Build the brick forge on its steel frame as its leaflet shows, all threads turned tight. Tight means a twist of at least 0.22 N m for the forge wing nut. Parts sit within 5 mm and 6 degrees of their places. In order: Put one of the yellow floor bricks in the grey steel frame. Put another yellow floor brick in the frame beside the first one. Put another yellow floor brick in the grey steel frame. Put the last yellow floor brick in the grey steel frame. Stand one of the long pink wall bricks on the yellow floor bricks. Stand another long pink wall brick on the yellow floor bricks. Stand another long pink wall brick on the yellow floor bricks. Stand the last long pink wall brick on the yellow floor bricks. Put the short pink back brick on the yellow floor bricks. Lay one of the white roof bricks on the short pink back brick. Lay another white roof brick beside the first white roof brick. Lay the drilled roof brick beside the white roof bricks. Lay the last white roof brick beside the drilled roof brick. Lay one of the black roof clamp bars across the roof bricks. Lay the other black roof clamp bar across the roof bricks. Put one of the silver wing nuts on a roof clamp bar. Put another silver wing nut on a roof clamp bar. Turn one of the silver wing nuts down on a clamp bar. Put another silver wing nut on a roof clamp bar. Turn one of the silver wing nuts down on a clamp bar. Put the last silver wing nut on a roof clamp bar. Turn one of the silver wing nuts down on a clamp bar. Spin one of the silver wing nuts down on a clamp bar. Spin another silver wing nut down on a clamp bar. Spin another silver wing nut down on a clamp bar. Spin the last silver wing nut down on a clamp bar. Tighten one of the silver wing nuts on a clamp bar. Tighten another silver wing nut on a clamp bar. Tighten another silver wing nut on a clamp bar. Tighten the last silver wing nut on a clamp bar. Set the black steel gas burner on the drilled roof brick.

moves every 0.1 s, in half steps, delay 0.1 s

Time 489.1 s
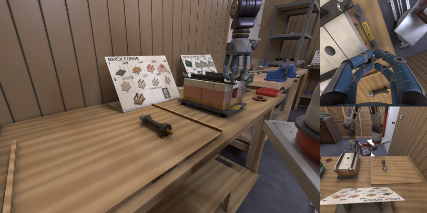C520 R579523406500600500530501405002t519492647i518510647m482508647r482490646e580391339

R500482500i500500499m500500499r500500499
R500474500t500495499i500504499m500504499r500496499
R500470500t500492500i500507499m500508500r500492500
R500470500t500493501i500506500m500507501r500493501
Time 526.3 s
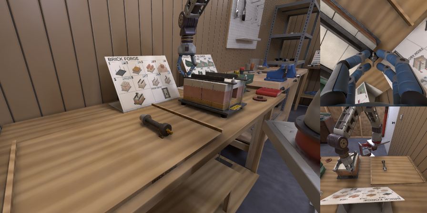C520 R536524454499600500401499510010t518487646i518513647m482513647r482487647e560417372

Rt500504500i500495500m500495500r500506500
R500500500t500504501i500499500m500495500r500501500
R500502500500508500500t500504500m500495500r500501499
R500502500500544500500t500505500m500499500
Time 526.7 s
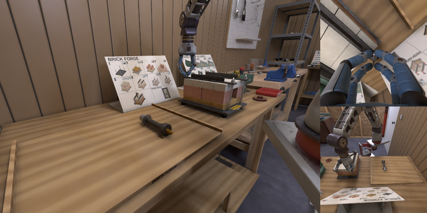C520 R536524454499600500400499507003t518492647i518510647m482508647r482490648e560417373

R500500500500582500500t500509495i500484493m500485492r500517492
R498500500498598500500t500519489i500470483m500471482r500531483
R498500500498602500500t500526483i500461473m500462472r500539473
R500500500500604500500i500464475r500537474
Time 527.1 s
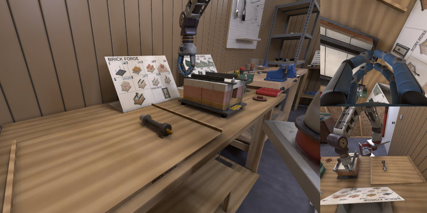C520 R536524454499600500421499562000t518493646i518507646m482507646r482493646e560417373

R500498502500604500500r500536475
R500498502498602500500
R498498502498602500500
R498498502500604500500
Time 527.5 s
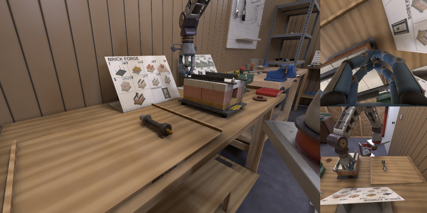C520 R536524454499600499487500599000t518493646i518507646m482507646r482493646e560418373

R500498502500602500500
R500498502500588500500
R500498502500572500500
R500498502500566500500
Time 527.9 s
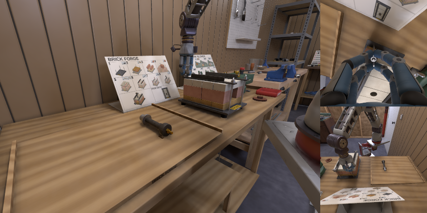C520 R536525454499600500554501584000t518493646i518507646m482507646r482493646e560417373

R500498502500566500500
R500498502500566500500
R500498502500566500500
R500498502500566500500
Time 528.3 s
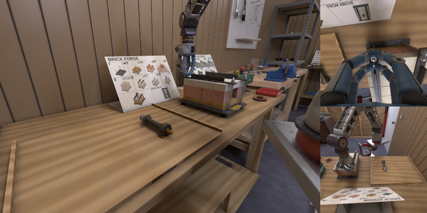C520 R536525454499600500587501549000t518493646i518506646m482507646r482494646e560417373

R500498502500564500500
R500498502500564500500i500466476m500463473r500535476
R500498502500566500500
R500498502500566500500
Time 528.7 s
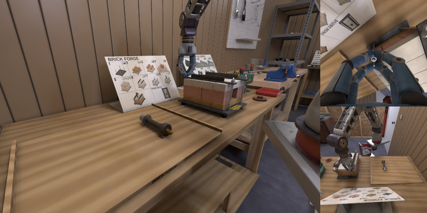C520 R536525454499600500600501503000t518493646i518506646m482508646r482495646e560417373

R500498502498562500500t501526483i500467477m500461473r500533478
R500498500498542500500
R502498500500520500500
R500498502500510500500
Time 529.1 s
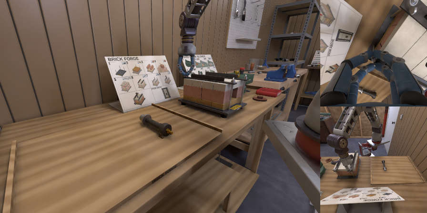C520 R536525454499600500595501468000t518492646i518505645m482509647r482495646e560417373

R500498502500508500500i500468479m500460472r500532479
hold
R500498500500506500500
R500498500500508500500
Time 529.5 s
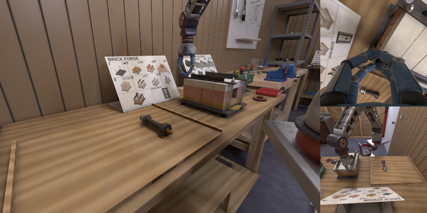C520 R536525454499600500594501465000t518492646i518505645m482509647r482496646e560418373

R500498502500508500500
R500498502500508500500
R500498502500508500500
R500498500500508500500
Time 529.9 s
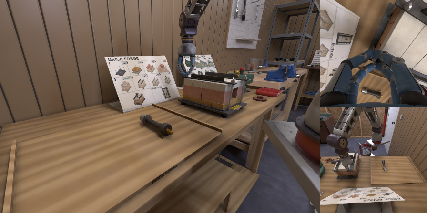C520 R536525454499600500592501461000t518491646i518505645m482509647r482496646e560418373

R500498500500508500500
R500498502500508500500
R500498502500508500500
R500498502500508500500
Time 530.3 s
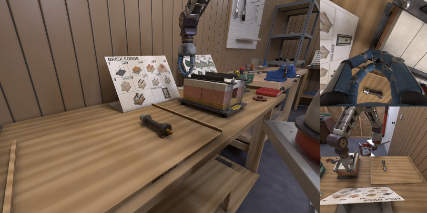C520 R536525454499600500591501458000t518491646i518505645m482509647r482496646e560418373

R500498500500508502500
R500498500502508502500
R500498502500510500500t501528482i500470479m500459471r500531479
R500498502500512500500
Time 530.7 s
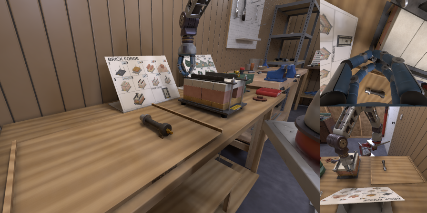C520 R536524454498600500589502455000t518491646i518505645m482509647r482496646e560417373

R500498502500516500500
R500498500500518500500
R500498500500518500500
R500498502500518500500
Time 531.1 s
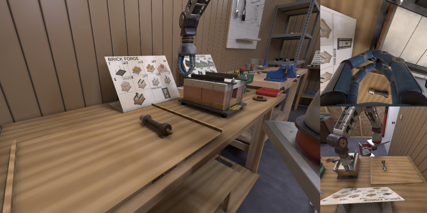C520 R536525454499600500584501446000t518491646i518505645m482509647r482496646e560417373

R500498502500518500500
R500498500500514500500i500470480m500459470r500530480
R500498500500510500500
R500498502500510500500
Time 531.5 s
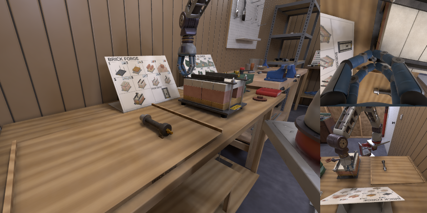C520 R536525454499600500580501439000t518491646i518504645m482509647r482496646e560417373

R500498502500510500500
R500498500500508500500
R500498500500508500500
R500498500500510500500
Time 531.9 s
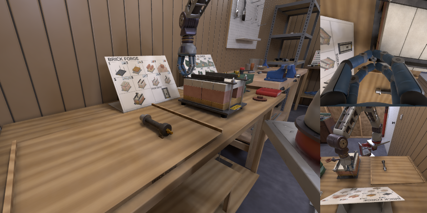C520 R536525454499600500577501437000t518491646i518504645m482510647r482496646e560417373

R500498500500510500500
R500498500500508500500
R500500500500500500500t501529482i499471481r499529481
hold
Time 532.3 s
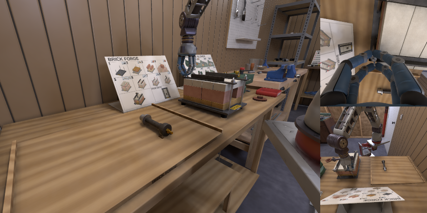C520 R536525454499600500575501434000t518491646i518504645m482510647r482496646e560417373

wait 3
R500498500t501526484i499473483m499462473r499527483
R500496500t500512494i500487494m500481491r500513494
R500494500t500499500i500500501m500499500r500501500
R500492500i500501500m500501500r500499500
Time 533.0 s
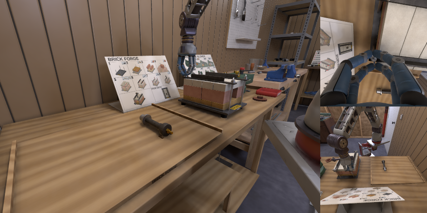C520 R536524454499600500576501435000t518490646i518505646m482510647r482495647e560417373

R500486500
R500480500t500500499i500500499r500500499
R500476500t500499499i500501499m500500499r500499499
R502474500500496500500t500495500i500508500m500504500r500493500
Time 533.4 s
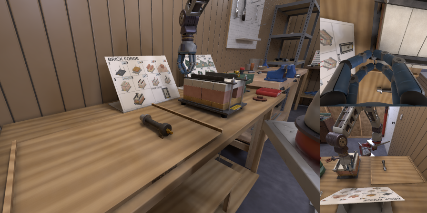C520 R536521454499600500576501435001t518489646i518506646m482511647r482494646e560416371

R507482505500474500500t500494501i500510501m500506500r500489501
R513494510500446500500
R518502517500420500500
R523500522500404500500i500502500r500498500
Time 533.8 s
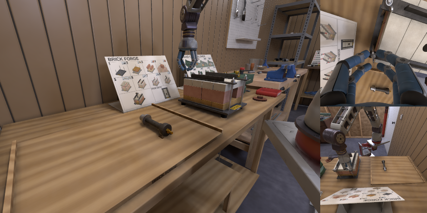C520 R538518456499600500591501458016t518483647i518515647m482516647r482485647e561416372

R527500523502396500500
R527500521502394500500i500501500
R525500522500396500500
R525502522500396500500
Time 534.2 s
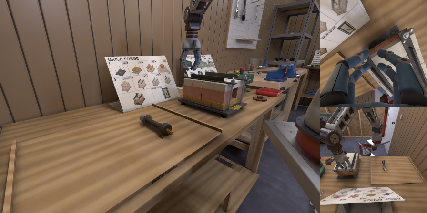C520 R544518461499600500594501534018t518483647i518517647m482517647r482484647e564419375

R527500523502394500500
R525500522502394500500
R525500522500394500500
R525500522500394500500
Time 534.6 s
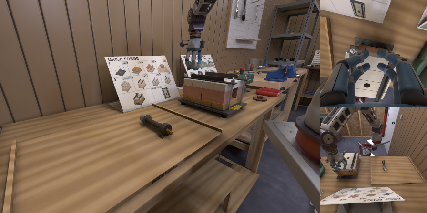C520 R549518465499600500541500591018t518483647i518517647m482517647r482484647e567422378

R525502522502396500500
R525502522502396500500
R525500522502394500500
R525500522500394500500
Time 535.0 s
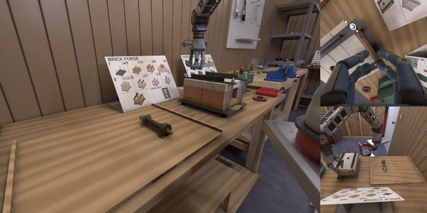C520 R555518470499600500464499593018t518483647i518517647m482517647r482484647e569425381

R525502522500396500500
R525504522502400500500
R519510517502424500500
R511518510500452500500
